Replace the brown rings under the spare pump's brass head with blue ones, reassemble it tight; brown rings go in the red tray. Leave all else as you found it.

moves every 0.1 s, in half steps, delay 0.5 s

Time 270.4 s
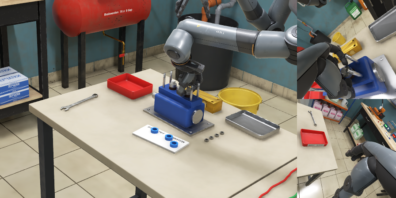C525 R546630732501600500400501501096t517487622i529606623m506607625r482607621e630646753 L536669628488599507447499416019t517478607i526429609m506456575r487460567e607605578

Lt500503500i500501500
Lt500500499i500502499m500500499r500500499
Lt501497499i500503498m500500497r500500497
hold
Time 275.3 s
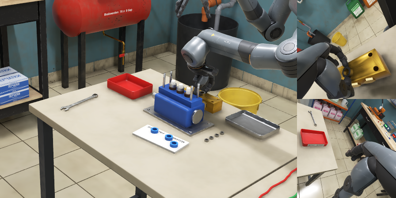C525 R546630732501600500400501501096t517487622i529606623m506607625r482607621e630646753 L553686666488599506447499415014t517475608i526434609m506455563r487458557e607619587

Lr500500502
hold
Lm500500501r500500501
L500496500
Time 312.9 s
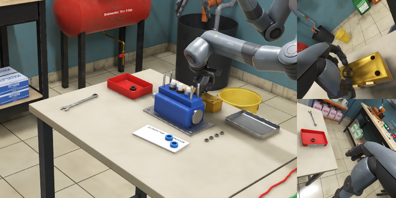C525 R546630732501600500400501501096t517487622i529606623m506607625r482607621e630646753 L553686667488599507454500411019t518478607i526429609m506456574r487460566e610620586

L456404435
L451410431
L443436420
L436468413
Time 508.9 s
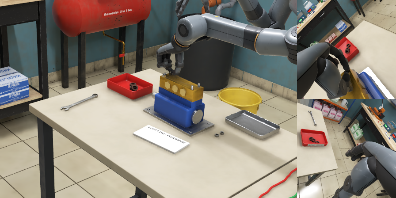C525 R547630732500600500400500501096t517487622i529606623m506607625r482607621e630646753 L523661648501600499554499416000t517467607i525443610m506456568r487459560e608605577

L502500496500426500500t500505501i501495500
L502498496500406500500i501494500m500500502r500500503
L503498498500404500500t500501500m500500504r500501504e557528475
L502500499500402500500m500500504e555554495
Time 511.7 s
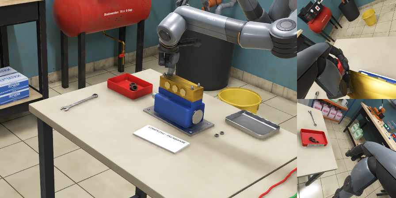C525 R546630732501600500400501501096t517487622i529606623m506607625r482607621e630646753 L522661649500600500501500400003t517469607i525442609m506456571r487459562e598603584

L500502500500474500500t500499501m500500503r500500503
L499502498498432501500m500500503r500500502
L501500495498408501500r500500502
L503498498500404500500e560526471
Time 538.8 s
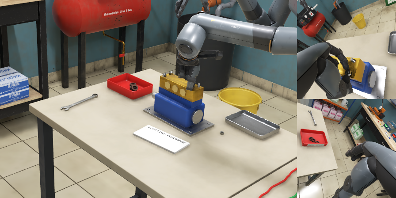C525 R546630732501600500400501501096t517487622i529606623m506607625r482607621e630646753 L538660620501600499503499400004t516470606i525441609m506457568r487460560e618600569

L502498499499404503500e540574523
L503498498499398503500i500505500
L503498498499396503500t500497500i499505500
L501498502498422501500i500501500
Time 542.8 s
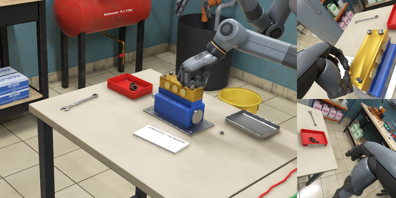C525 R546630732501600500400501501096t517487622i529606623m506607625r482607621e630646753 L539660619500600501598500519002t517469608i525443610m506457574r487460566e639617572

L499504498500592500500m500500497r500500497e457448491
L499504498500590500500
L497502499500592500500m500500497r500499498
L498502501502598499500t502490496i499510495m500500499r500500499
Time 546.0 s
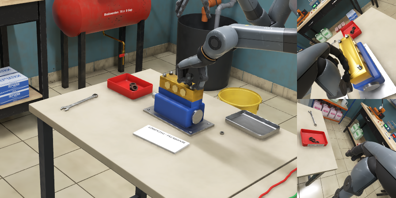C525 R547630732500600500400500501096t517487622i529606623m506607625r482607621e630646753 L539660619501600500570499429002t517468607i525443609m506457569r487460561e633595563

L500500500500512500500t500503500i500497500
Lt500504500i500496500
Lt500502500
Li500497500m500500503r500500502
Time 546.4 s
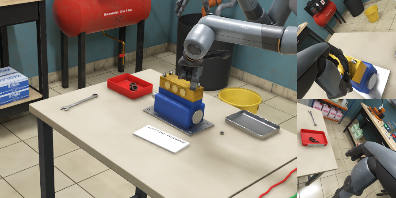C525 R547630732500600500400500501096t517487622i529606623m506607625r482607621e630646753 L539660620500600500506500400002t517467607i525442609m506457567r487460559e620600568

Lm500500504r500500504
L500500500499474498500m500500505r500500504
L501500497499432498500r500500503
L502500496500408500500r500500502
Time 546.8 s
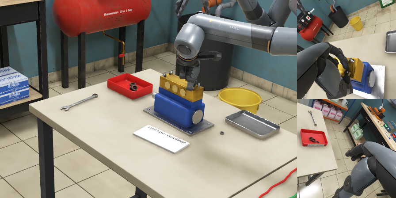C525 R547630732501600500400501501096t517487622i529606623m506607625r482607621e630646753 L538660620500600500490500401006t517471607i525439609m506456569r487460561e616601571

L502500496498402501500
L501500497498404501500m500500501e561476477
L501500502501408502500e558508491
L501498502501410502500t501497500i500503500e554542505
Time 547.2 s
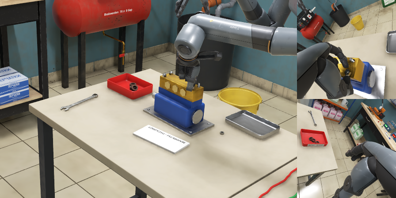C525 R546630732501600500400501501096t517487622i529606623m506607625r482607621e630646753 L538661620501600500497500400009t517472607i525436609m506457573r487460565e617601570

L502498499499406503500t501496500i500504500
L502498496499400503500i500504500
L502498499499396503500i500505500
L502498499498408501500t500498500i500505500
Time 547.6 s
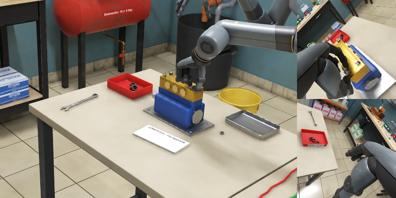C525 R547630732501600500400501501096t517487622i529606623m506607625r482607621e630646753 L539661618501600499562498422009t517472607i525436609m506457574r487460566e631595564

L500500500498446501500i500505500
L498500501498494501500t500497501i500499500
L500502500497548499500t501497499i500503498m500500499
L499504498499586498500m500500498r500500498
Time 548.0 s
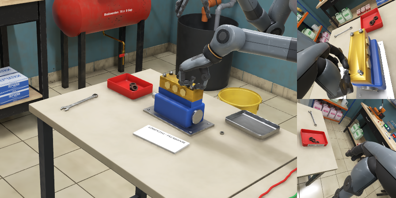C525 R547630732501600500400501501096t517487622i529606623m506607625r482607621e630646753 L539661619501600501598499480004t517469607i525440609m506457575r487460566e640607567

L496504500502600499500i500505498
L497504502502600499500m500500498r500500498
L498504501500594500500t500497499m500500498
L499504498500590500500r500500499
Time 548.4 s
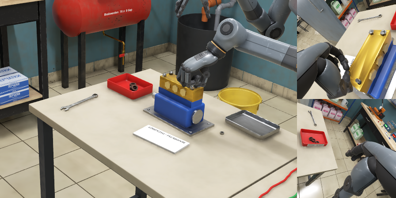C525 R546630732501600500400501501096t517487622i529606623m506607625r482607621e630646753 L539660619500600501598500519001t517468607i525444609m506457575r487460566e640618573

L499504498502592499500e450498509
L498502501503596501500i500503499
L498502501503598501500t500499500i500502500
L498502501502598499500t500501500i500500499
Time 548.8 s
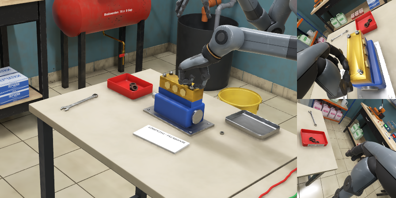C525 R547630732500600500400500501096t517487622i529606623m506607625r482607621e630646753 L539660619501600500588499453001t518468607i525443608m506457573r487460565e637600564

L498502501502570499500t500502500i500499500
Lt500503500i500498499
L502502499499474498500t500503500i500498500
L502500496499428498500t500504500i500496500
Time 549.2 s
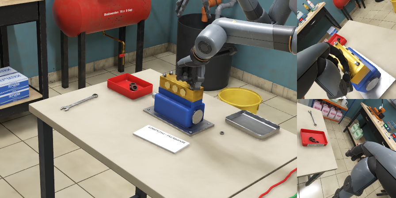C525 R547630732500600500400500501096t517487622i529606623m506607625r482607621e630646753 L539660620500600499539499408001t518467607i525443609m506457571r487460564e627597565

L502500496500406500500t500501500i501495500m500500501r500500501
L501500497500402500500i500496500m500500502r500500502
L500500500500404500500t500500501m500500503e565498484
L501500502501404502500r500500502e568546504
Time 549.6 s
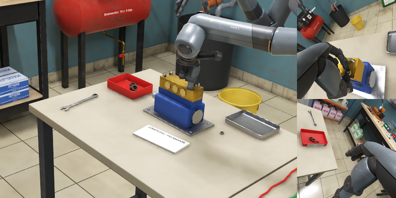C525 R546630732501600500400501501096t517487622i529606623m506607625r482607621e630646753 L538661620500600500491500400003t518469607i525442609m506457571r487460564e616601571

L502498499499402503500t500496501i500504501e560572518
L502498496498398501500t500495500
L502498499499398503500i500505500
L500498500499398503500t500497500i500505500
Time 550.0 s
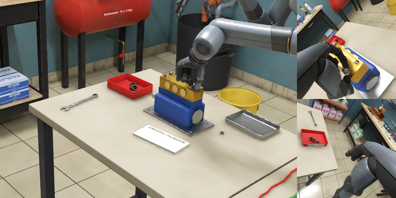C525 R547630732501600500400501501096t517487622i529606623m506607625r482607621e630646753 L539661619501600500543499410008t518471607i525437608m506457572r487460564e629596564

L500498500498422501500t500503500i500505500
L500498500498462501500t501499498i500503498
L500502500498516501500t502491495i499508494m500500498r500500498
L498502501499568498500t503484492i499513490m500500497r500500497
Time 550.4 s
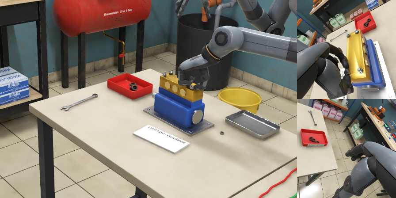C525 R547630732501600500400501501096t517487622i529606623m506607625r482607621e630646753 L539661618501600500595499469004t518468608i525439609m506457574r487460566e641609567

L498500501500594500500t502486494i499511493
L499502503500602500500t502485493i499513491m500500497r500500497
L499502503500600500500t502484492i499515490m500500497r500500497
L498502501502598499500t503483491m500500497e454438481
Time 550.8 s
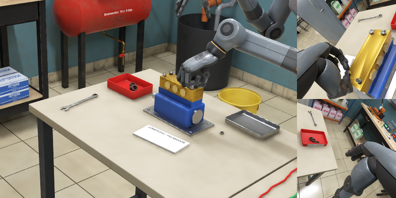C525 R546630732501600500400501501096t517487622i529606623m506607625r482607621e630646753 L539660618500600501597500522003t517469608i525443609m506457574r487460566e641622576

L498502501502596499500m500500497r500500497
L499502503500598500500m500500497
L499502503500602500500t501491496i499509495m500500499r500500499
L499502503502602499500t499500500i500501500m500500502r500500502
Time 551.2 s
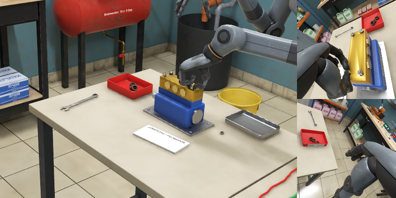C525 R547630732500600500400500501096t517487622i529606623m506607625r482607621e630646753 L539661619500600500593500462002t517468607i525442609m506457571r487460563e640607567

L499500503502580499500t500501500i500499500r500500502
L501500502502542499500t500503500i500498500
Lt500504500i500497500
L502500499500502500500t500504500i500497500
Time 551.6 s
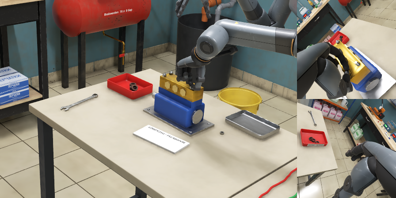C525 R547630732500600500400500501096t517487622i529606623m506607625r482607621e630646753 L538661619500600500553499415001t517467607i525442609m506456568r487460560e629599566

Lt500502500i500496500m500500502r500500502
Lt500501501i500496500m500500504r500500503
Lt500500501m500500504r500500504
L500500500500478500500m500500503r500500503
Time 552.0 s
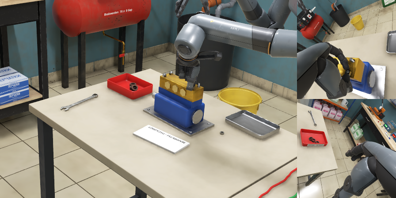C525 R546630732501600500400501501096t517487622i529606623m506607625r482607621e630646753 L538661620500600500491500400003t517468607i525442609m506456569r487460561e617603571

L502500499500438500500m500500502r500500502
L502498496498408501500
L502500496497398499500r500500501
L502500499500400500500e569496482
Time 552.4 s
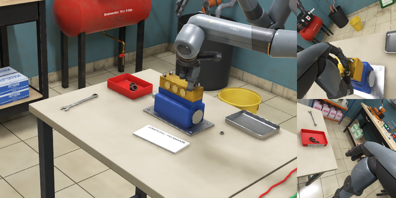C525 R546630732501600500400501501096t517487622i529606623m506607625r482607621e630646753 L538661620500600500490500401008t517471607i525437609m506457571r487460563e616603571

L500500500501402502500e566526497
L500498500501402502500t500495500i499505500
L502498499499400503500e544570527
L503498498499400503500i499505500
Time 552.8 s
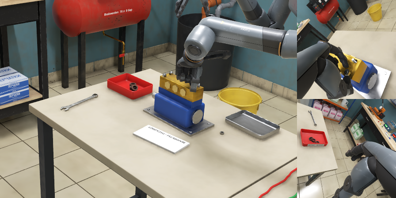C525 R546630732501600500400501501096t517487622i529606623m506607625r482607621e630646753 L538661619501600499530499404009t517471608i526436609m506457574r487460566e625601567

L502498499498398501500t501503500i500505500
L500500500498416501500t501503500i500501500
L500500500498454501500t501496498i499506497m500500499r500500499
L500500500498504501500t501487494i499511492m500500497r500500497
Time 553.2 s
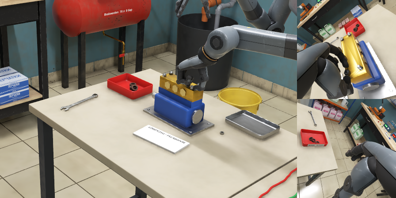C525 R546630732501600500400501501096t517487622i529606623m506607625r482607621e630646753 L539661619501600500586499449008t517471608i525437609m506457575r487460567e638604566

L500500500500558500500t503480491i499517489
L500502500500592500500t503482492i499515491m500500497r500500497
L498502501500602500500t504482491i499516490m500500497r500500497
L497502499500600500500m500500497r500500497
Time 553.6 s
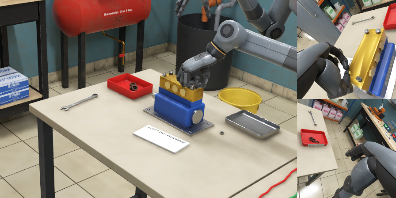C525 R547630732501600500400501501096t517487622i529606623m506607625r482607621e630646753 L539661619500600501599499511003t517469608i525442609m506457575r487460567e641621575

L497504499500598500500i499517489m500500497r500500497
L497504499500596500500m500500497r500500497e446466495
L497504499500598500500
L497504499502602499500t503489495i499511494
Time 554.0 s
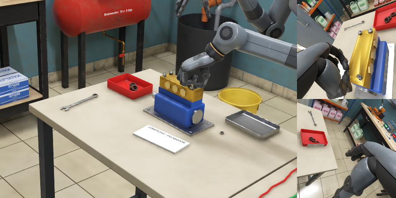C525 R547630732500600500400500501096t517487622i529606623m506607625r482607621e630646753 L539661619500600501599500484000t516467607i525444608m506457572r487460564e642614570

L498504501503604501500t501498499i500502499m500500501r500500501
L497502502503588501500t500501500i500499500m500500502r500500502
L496502500500550500500t499502500i500498500
L497502499500502500500t499503500i500497500
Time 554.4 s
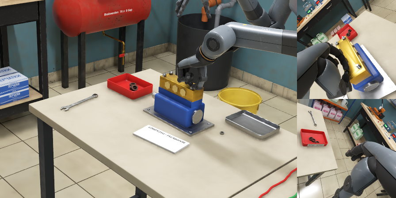C525 R547630732500600500400500501096t517487622i529606623m506607625r482607621e630646753 L539660619501600499563499422000t516467607i525444609m506456568r487460560e633599565

L501502497500448500500t499503500i500497500
L502500496500414500500t501504500i501494500m500500502r500500502
L502500496500400500500t501502500i500496500m500500504r500500504
L502500499500398500500m500500505r500500504
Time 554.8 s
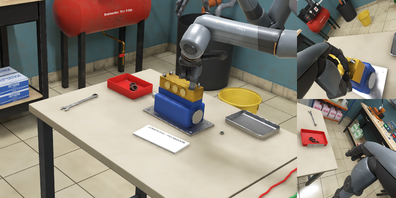C525 R547630732500600500400500501096t517487622i529606623m506607625r482607621e630646753 L539660620500600500498500400001t517467607i525443609m506456568r487460560e618603570

L501498502500402500500t501500500r500500504e563512492
L501498502501402502500t501497500i500504500m500500503e560552510
L502498499499400503500t501496500i500505500
L501498497499400503500
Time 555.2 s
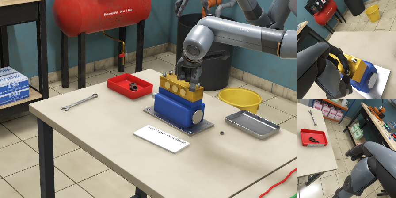C525 R546630732501600500400501501096t517487622i529606623m506607625r482607621e630646753 L538661619500600500526499403006t516470607i525439609m506456569r487460561e625602567

L501498497498398501500t500497500i500505500
L502498499498408501500t500501500i500505500
L501498502498446501500t501499499i500504498m500500499
L500500500498494501500t501494497i499506496m500500497r500500498
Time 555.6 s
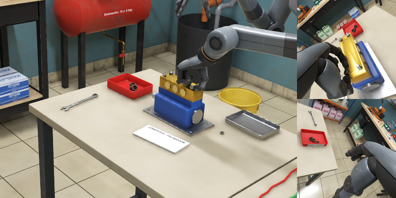C525 R546630732501600500400501501096t517487622i529606623m506607625r482607621e630646753 L539661619501600500584499446008t517471607i525437609m506457574r487460566e638604565

L500502500500548500500t501494497i500504496r500500497
L498502501500586500500t501492498i500507497m500500497
L498502501500600500500i499508496m500500497r500500497
L498502501500602500500t501492498
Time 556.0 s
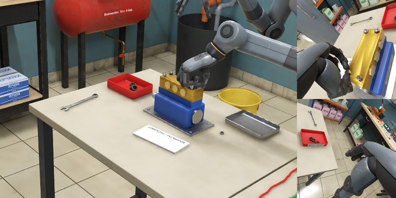C525 R547630732501600500400501501096t517487622i529606623m506607625r482607621e630646753 L539661618500600501599500515002t517468607i525442609m506457575r487460566e641620574

L498504501500598500500t502491497i499509495m500500498r500499498e458426474
L497504499502598499500
L497504499502600499500t503490496i499510494m500499498r500499498
L498504501503602501500t502493497i499508496m500500499r500500499
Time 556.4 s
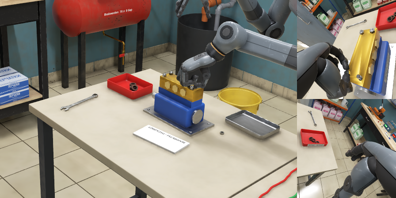C525 R547630732500600500400500501096t517487622i529606623m506607625r482607621e630646753 L539661619500600500599500489002t517468606i525443608m506457572r487460564e642615570

L498504501503602501500t501498499i500502499m500500501r500501500
L497502502502592499500t500501500i500499500
L497502502502558499500t500502500i500499500m500500501r500500501
L498502501500524500500t499503500i500498500
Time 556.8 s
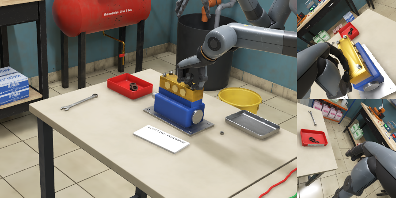C525 R547630732500600500400500501096t517487622i529606623m506607625r482607621e630646753 L539660619501600499566499425001t516467607i525443609m506457569r487459561e633599564

Lt499503500i500497500
Lt499504500i500496500
Lt500501500
Li501497500m500500502r500500502
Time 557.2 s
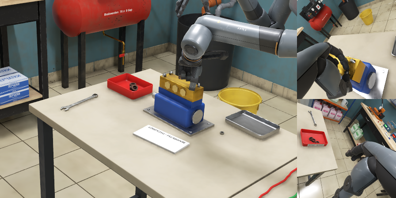C525 R547630732500600500400500501096t517487622i529606623m506607625r482607621e630646753 L539660620500600500500500400001t517467607i525442609m506456569r487460561e619603570

L498500501500490500500t501500501m500500504r500501504
L500500500500454500500m500500504
L501500497500418500500m500500503r500500503
L504500495500402500500t501500500
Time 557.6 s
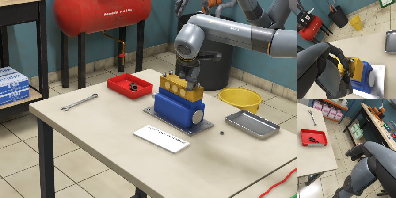C525 R547630732501600500400501501096t517487622i529606623m506607625r482607621e630646753 L539661620500600500490500401006t516471607i525439609m506456570r487459562e616603571

L502500496500398500500m500500501e571478474
L500500500500400500500e568516492
L500500500501402502500t500498500i500503500e561546508
L502500499499402503500t500496500i500505500
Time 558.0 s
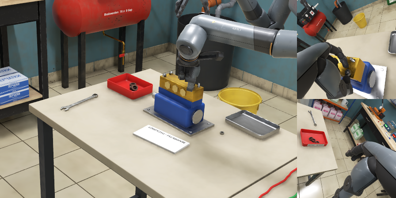C525 R546630732501600500400501501096t517487622i529606623m506607625r482607621e630646753 L538661620500600500505500400008t516471607i526436609m506456573r487460565e620603570

L502498499499400503500e534580538
L502498499498398501500t500497500i500505500
L502498499498402501500t500503500i500505500
L500498500498438501500i500503500
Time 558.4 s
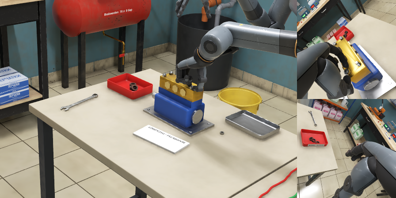C525 R547630732501600500400501501096t517487622i529606623m506607625r482607621e630646753 L539661619501600500564499423009t517471607i526436609m506456574r487460566e634601565

L500500500498482501500t501495497i500505496m500500499r500500499
L500502500498538501500t502487494i499511492m500500497r500500497
L500502500500582500500t502484493i499513491
L498500501500598500500t502487495i499511493m500500497r500500497
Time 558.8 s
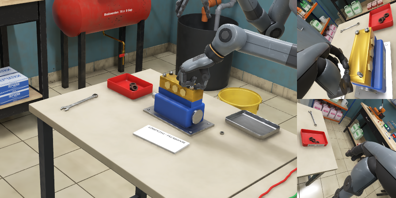C525 R547630732501600500400501501096t517487622i529606623m506607625r482607621e630646753 L539661618501600501600499495003t517468607i525441609m506456575r487459566e642617572

L498502501500600500500t502485494i499515491m500500497r500500497
L498502501502600499500t502484493i499516489m500500497
L497502499502598499500t503483493i499517489m500500497r500500497e450448486
L497502499500598500500m500500497
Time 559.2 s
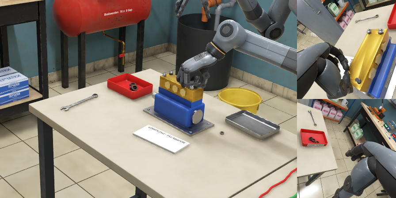C525 R546630732501600500400501501096t517487622i529606623m506607625r482607621e630646753 L539661619500600500600500509002t517469606i525444608m506456574r487459565e642620575

L498502501501600502500t502487494i499514491
L497502502503600501500t500495498i499506497m500500501r500500501
L497502502502598499500t500501500i500500499
L497502502502566499500t500502500i500499500
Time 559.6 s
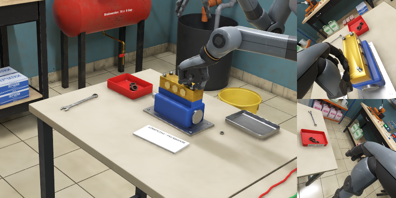C525 R547630732500600500400500501096t517487622i529606623m506607625r482607621e630646753 L539661619501600500580499440001t517467607i525443609m506456570r487459561e637602565

L498502501502522499500t499503500i500498500
L502502499500468500500t499503500i500497500
L502500496498424501500t499505501i500496500
L502500496500404500500t500503500i500495500m500500501r500500501
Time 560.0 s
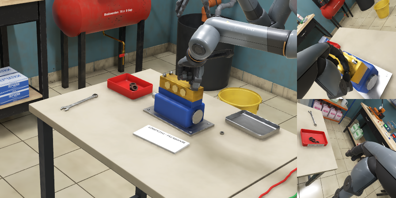C525 R547630732500600500400500501096t517487622i529606623m506607625r482607621e630646753 L539661620500600499529499404000t518467607i525443609m506456567r487459560e624602568

L501500497500398500500t500501500m500500504r500500503
L500500500500400500500m500500505r500500504e567504487
L501498502501402502500t500499501i500502500m500500505r500500505e563538504
L502498499499402503500t500496501i499505500e554564519
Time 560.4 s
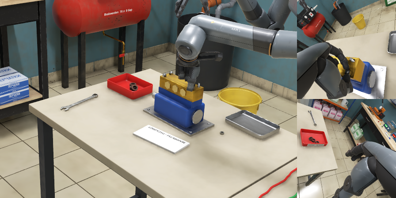C525 R546630732501600500400501501096t517487622i529606623m506607625r482607621e630646753 L538661620500600500495500400003t517469607i525441609m506456569r487459561e619603570

L502498499499400503500
L502496499499398503500t500496500i499505500
L502498499498400501500t500497500i499505500
L500498500498430501500t501501499i500502499
